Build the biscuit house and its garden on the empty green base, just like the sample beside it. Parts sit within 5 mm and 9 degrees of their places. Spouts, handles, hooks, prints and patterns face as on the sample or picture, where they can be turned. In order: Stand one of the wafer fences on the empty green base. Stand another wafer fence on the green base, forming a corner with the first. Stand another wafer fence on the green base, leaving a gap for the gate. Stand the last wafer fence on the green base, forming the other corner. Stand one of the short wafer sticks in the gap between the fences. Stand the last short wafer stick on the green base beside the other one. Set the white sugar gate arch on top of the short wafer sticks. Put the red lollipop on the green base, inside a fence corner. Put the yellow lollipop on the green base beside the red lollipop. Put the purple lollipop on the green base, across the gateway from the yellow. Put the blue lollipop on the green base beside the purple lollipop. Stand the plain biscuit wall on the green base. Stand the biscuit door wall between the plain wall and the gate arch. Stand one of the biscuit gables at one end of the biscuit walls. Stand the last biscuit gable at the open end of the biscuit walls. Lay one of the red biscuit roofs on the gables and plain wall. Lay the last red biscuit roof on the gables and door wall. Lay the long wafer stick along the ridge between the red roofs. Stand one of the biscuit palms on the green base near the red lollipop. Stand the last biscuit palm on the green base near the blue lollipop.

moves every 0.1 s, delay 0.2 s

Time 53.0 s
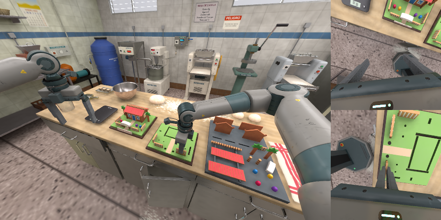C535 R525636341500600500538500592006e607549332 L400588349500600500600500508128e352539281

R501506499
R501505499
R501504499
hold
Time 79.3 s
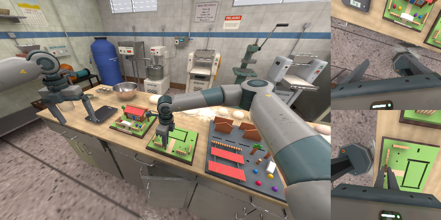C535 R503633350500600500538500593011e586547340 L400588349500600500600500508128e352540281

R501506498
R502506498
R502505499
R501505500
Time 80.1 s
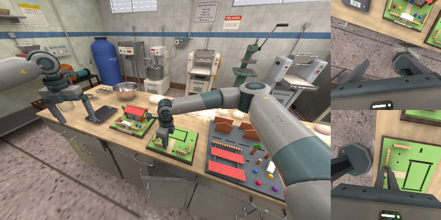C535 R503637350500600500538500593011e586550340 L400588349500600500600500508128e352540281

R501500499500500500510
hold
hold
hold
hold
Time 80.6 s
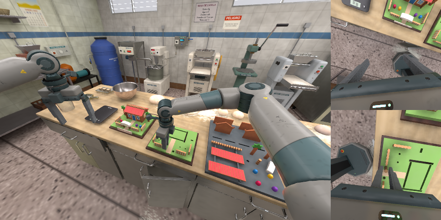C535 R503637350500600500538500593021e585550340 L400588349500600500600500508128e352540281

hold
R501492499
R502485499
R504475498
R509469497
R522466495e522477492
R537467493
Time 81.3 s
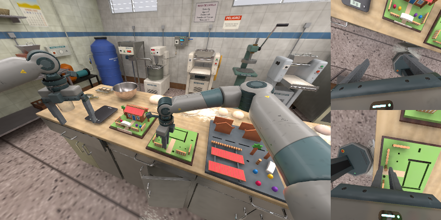C535 R503633350500600500538500593021e586548340 L400588349500600500600500508128e352540281

R552474489
R562480488
R567487486
R569492486500500499507
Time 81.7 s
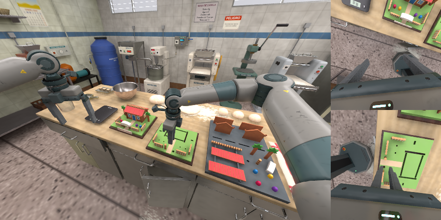C535 R513622348500600500538500593021e597541336 L401588349500600500600500508128e352540281

R569496486e562501465
R569498486e561503461
R569499487499500500500e559506457
R569501486e556508454
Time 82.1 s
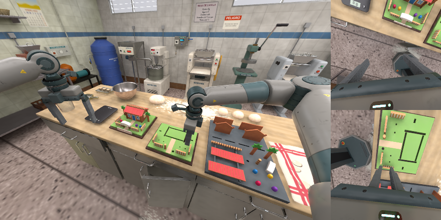C535 R536619344500600501538500593028e618540325 L400588349500600500600500508128e352540281

R570503486e554510450
R569504486e550511448
R569505486e547513445
R568506487e541513445
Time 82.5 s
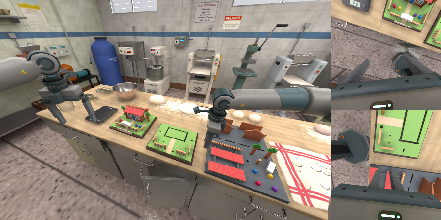C535 R559620340499600500538500593028e638542309 L400588349500600500600500508128e352540281

R568507487
R568508486
R568509486
R568510486
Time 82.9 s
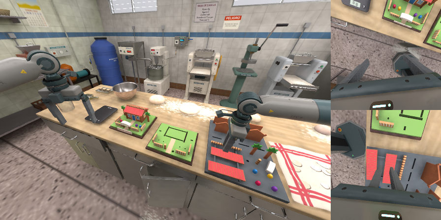C535 R579621336499600500538500593028e654547289 L400588349500600500600500508128e352540282

R566511487
R563511487
R555511489
R546511490
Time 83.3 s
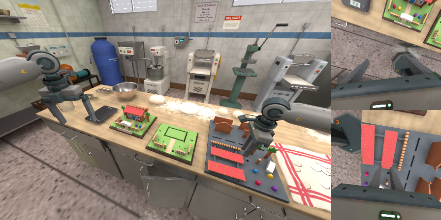C535 R605625331499600500538501593028e663553269 L400588349500600500600500508128e352540282

R532510493
R521508496
R510505497
R504502498
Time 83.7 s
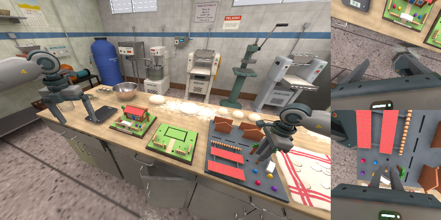C535 R622629328499600500538501593028e667556256 L400588349500600500600500508128e352540282

hold
hold
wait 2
R499498499
R498498499
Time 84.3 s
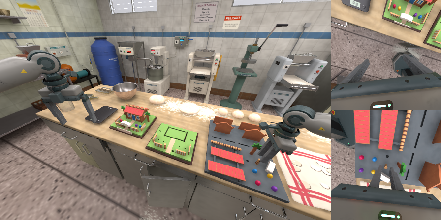C535 R625631328500600500538500593028e667557254 L400588349500600500600500508128e352540282

hold
R498499499
hold
hold
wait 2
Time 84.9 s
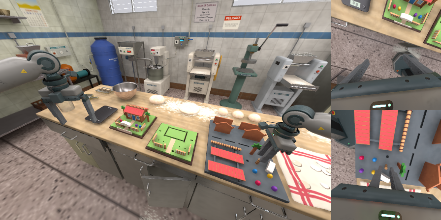C535 R624630328500600500538500593028e667557254 L400588349500600500600500508128e352540282

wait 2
R500503499
R501508499
R501514499
R501518499
R500516499
R500512499
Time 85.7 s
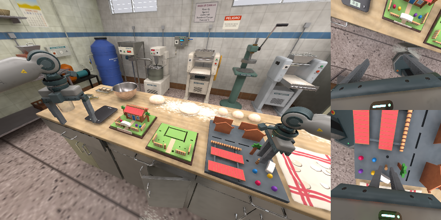C535 R624633328500600499538501593028e667557254 L400588349500600500600500508128e352540282

R499506499
hold
hold
R500499499500500500480
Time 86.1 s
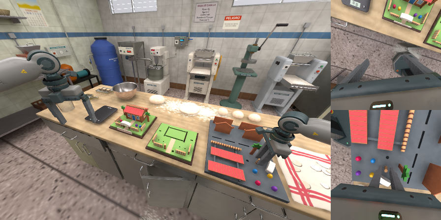C535 R624638328500600500538501593028e667558255 L400588349500600500600500508128e352540282

hold
hold
hold
hold
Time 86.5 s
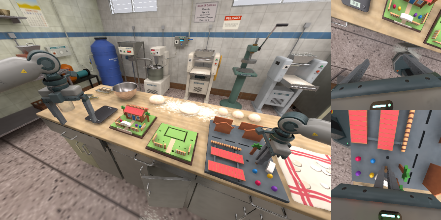C535 R624638328500600499538501593011e667558255 L400588349500600500600500508128e352540282

hold
R499494499
R499487499
R498477499
R496468500
R486460501
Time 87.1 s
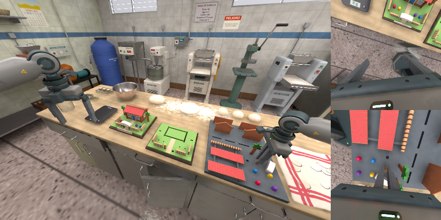C535 R624636328500600500538501593011e667557255 L400588349500600500600500508128e352540282

R474456503
R458460505e492485533
R445467508e487481545
R436475509e482478555
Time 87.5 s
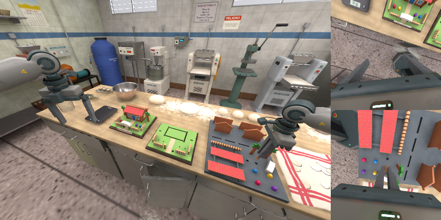C535 R619623329500600500538500592011e666556256 L400588349500600500600500508128e352540282

R432479510e478479559
R431481509500500500500e474478560
R431482509e469477561
R431482509e465477560
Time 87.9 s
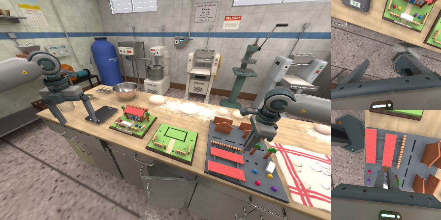C535 R598615332501600499538500593011e662550273 L400588349500600500600500508128e352540282

R431482510e459476560
R430482510
R431481510
R431481510
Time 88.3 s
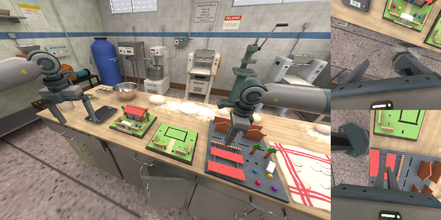C535 R575609336501600499538500593011e651541293 L400588349500600500600500508128e352540282

R431482509
R431482509e442477545
R432483509
R434483509
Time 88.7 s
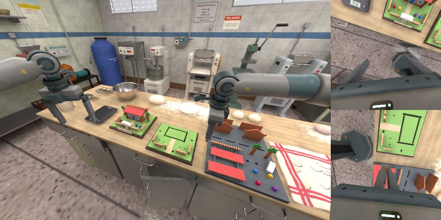C535 R554603339501600499538500593011e634534311 L400588349500600500600500508128e352540282

R438486508
R446495507
R455507506
R464527505
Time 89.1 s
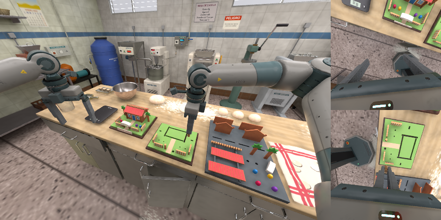C535 R529597343501600499538500593011e614527324 L400588349500600500600500508128e352540281

R472544504e469523519
R480558502e476531517
R487563501e482534514
R494558500
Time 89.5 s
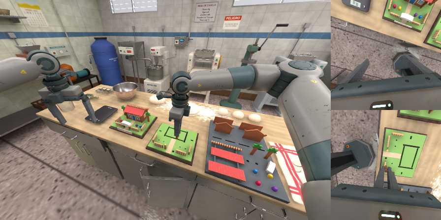C535 R517607345501600499538500593011e601530332 L400588349500600500600500508128e352540281

R498550499
R500536499
R501524499
R500512499
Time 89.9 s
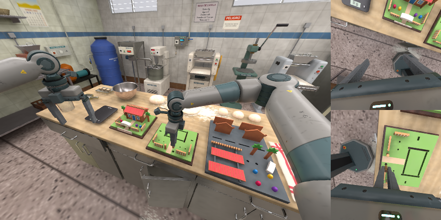C535 R514627345501600499538501593011e597541336 L400588349500600500600500508128e352540281

R501505499
hold
hold
hold
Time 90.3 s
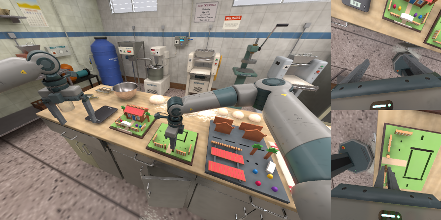C535 R514632346500600500538500593011e596545336 L400588349500600500600500508128e352540281

R501499499
hold
R502499499
hold
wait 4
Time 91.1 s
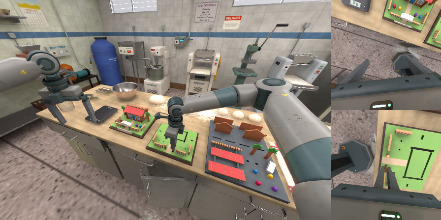C535 R514632346500600500538500593011e596545336 L400588349500600500600500508128e352540281

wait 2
R501500499
R501502499500501499500
R501505500
R501506500
R501506499
R501505499
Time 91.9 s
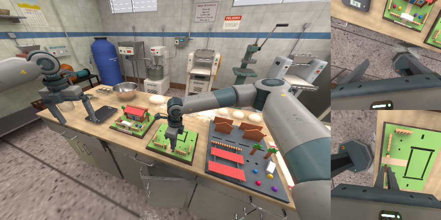C535 R514632346501600499539500592011e596545337 L400588349500600500600500508128e352540281

R501505498
R501505499
R501506499
R501506499
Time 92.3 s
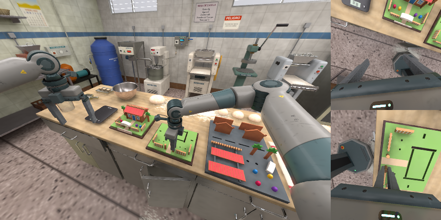C535 R514635346501600499539500592011e596547337 L400588349500600500600500508128e352540281

R501504499
R501502499
hold
hold
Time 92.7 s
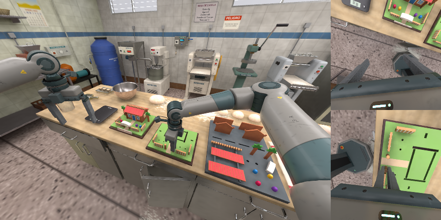C535 R514637346501600499539500592011e595548337 L400588349500600500600500508128e352540281

hold
R501500499500500500510
hold
hold
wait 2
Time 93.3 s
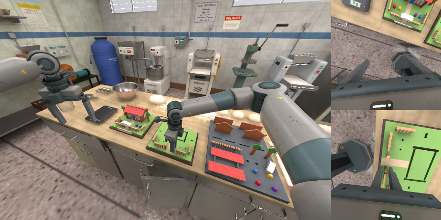C535 R514637346501600499539500592021e595548337 L400588349500600500600500508128e352540281

hold
hold
R501492499
R502485499
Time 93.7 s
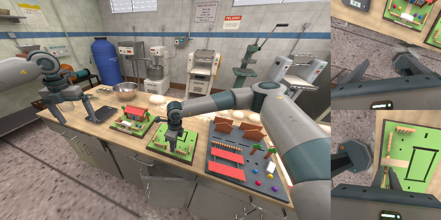C535 R514637346501600499539500592021e595548337 L400588349500600500600500508128e352540281

R504475499501499501500
R509469497500498500500
R523467495500494500500e523480489
R538469492500490500500e536482483
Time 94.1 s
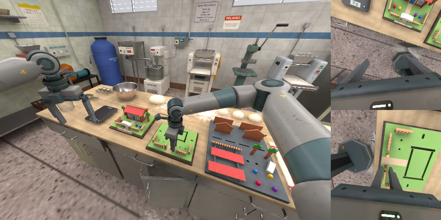C535 R515632346501600500538500592021e596546337 L400588349500600500600500508128e352540281

R553476489500486500500e552486475
R563482487500484500500
R568490486499483500500
R570494486499483500519
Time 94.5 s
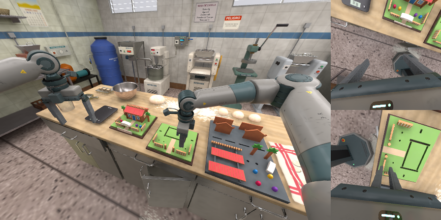C535 R528622343501600500527499596021e607540331 L401588349500600500600500508128e352540281

R570498485499482500500
R570500485500482500500e559508451
R570502485500482500500e554508448
R570503486500482499500
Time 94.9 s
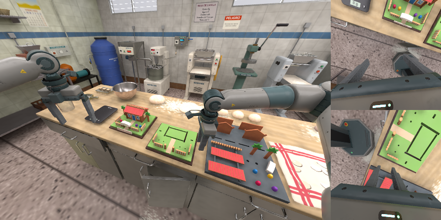C535 R551620339500600500506500600040e629541317 L400588349500600500600500508128e352540281

R569505485500482499500
R569506486500482499500
R569507486499482500500
R569508486499482499500
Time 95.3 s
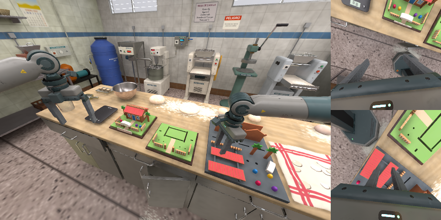C535 R574621334500600500485500599040e648544298 L400588349500600500600500508128e352540282

R569509486500482499500
R568510485500482499500
R568511486500482499500
R568512486500482500500
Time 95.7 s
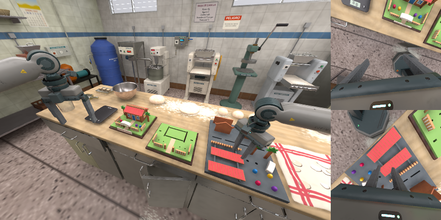C535 R597624330500600500465500594040e660551277 L400588349500600500600500508128e352540282

R566513486500483500500
R564513487500484499500
R556513488500485499500
R546512490500487499500
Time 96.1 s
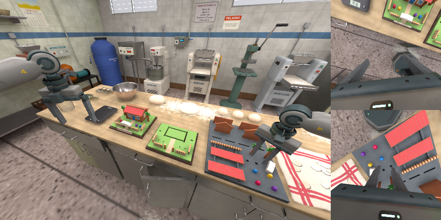C535 R618628326499600500448500586040e667556256 L400588349500600500600500508128e352540282

R533510493500491499500
R521508495500494499500
R511505497
hold
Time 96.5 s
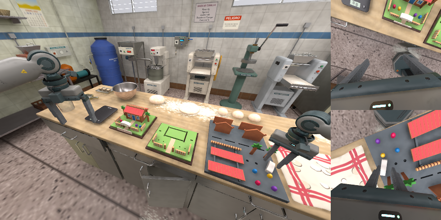C535 R635633322500600499435500576040e668559245 L400588349500600500600500508128e352540282

hold
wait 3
R498499499
hold
R498498499
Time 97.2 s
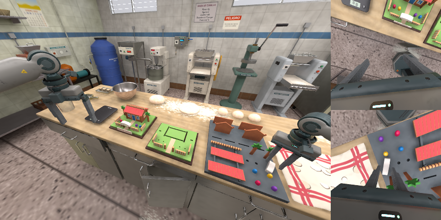C535 R637634322500600499434501575040e668559243 L400588349500600500600500508128e352540282

hold
hold
R499499499
hold
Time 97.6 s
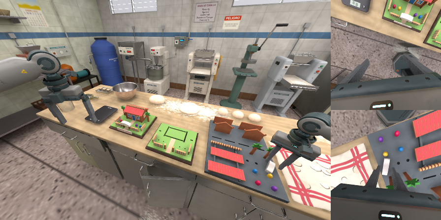C535 R637634322500600499434501575040e668559243 L400588349500600500600500508128e352540282

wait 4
R500503499501501500500
R501507499
R501511498
R501513498
R500513499
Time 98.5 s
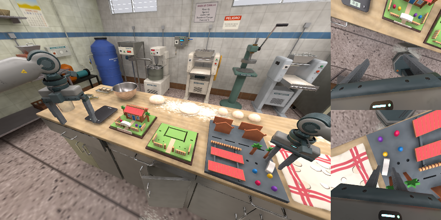C535 R637635322500600500434500575040e668559243 L400588349500600500600500508128e352540282

R499510499
R499505499
hold
hold
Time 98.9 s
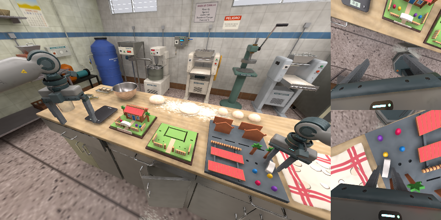C535 R637640322500600500434500575040e668559243 L400588349500600500600500508128e352540282

R500499499500500500478
hold
hold
hold
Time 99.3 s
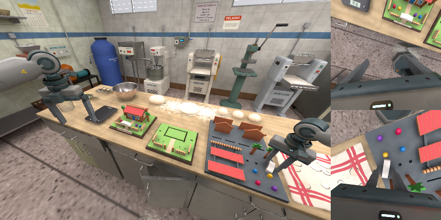C535 R637640322500600500434500575026e668559243 L400588349500600500600500508128e352540282

hold
R499499499500500500495
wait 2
R499492499
R497485499500501500500
R487475502500503500500
R475469504500506500500
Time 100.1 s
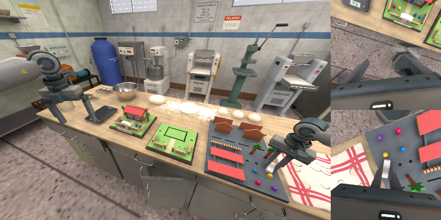C535 R637640322500600500434500575022e668559243 L400588349500600500600500508128e352540282

R459467508500510500500
R446470509500513500500
R437476511500515500500e492488549
R433481512500516500500e488484555 Le501498501
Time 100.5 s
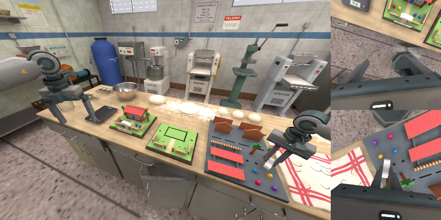C535 R632633323500600500438500578022e668558247 L400588349500600500600500508128e352540282

R432486512500516501500
R432488512500517501500
R431490512500517501500
R431493512500517501500e471481565
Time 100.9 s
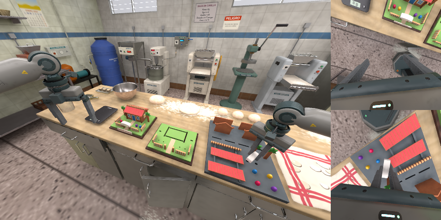C535 R609625328501600500454500589022e665554264 L400588349500600500600500508128e352540282

R430495512500517501500
R430495512500517500500
R431497512500517500500
R431498513500517501500e452486561
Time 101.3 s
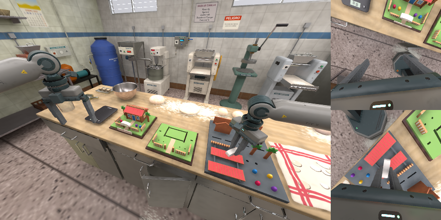C535 R586622332501600500473500596022e656548285 L400588349500600500600500508128e352539282

R431499513501517501500
R431499512501517501500
R431499512501517501500
R431501512500517501500
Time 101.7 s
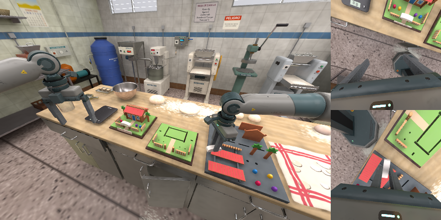C535 R562622337501600499493501600022e640543307 L400588349500600500600500508128e352539281

R432502512500517501500e436497544
R432504512500517500500e435497540
R433504513501517500500e435498535
R436505512501516501500e436503530
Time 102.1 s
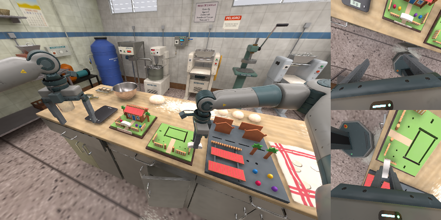C535 R542622341501600499510501599022e620541324 L400588349500600500600500508128e352539281

R443506510501514501500e446503523
R454507507501511501500
R469508505501508501500
R482508503
